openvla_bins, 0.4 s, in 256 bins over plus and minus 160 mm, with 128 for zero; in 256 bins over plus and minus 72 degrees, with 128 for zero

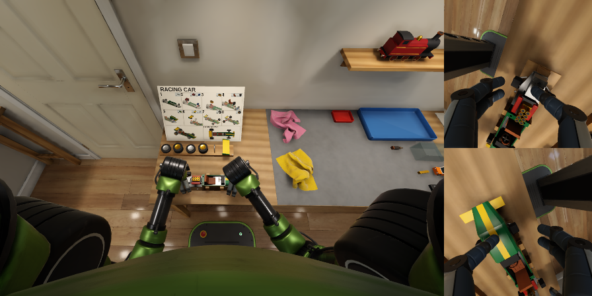R 55 168 816, -8 64 76, -31 71 -63, 63, tips 0 -40 144, 12 40 146, -12 40 146. L -169 166 828, 7 65 75, -30 -71 64, 42, tips 0 30 145, 12 -30 147, -12 -30 147. Base. Head 0 62. Camera 1685, 0 -47 -88

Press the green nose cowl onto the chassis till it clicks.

128 133 135 128 128 128 131 128 128 129 128 128 128 128 128 128 129 131 131 128 128 128 89 128 129 129 128 128 128 128 128 128 128 128 128 128 128
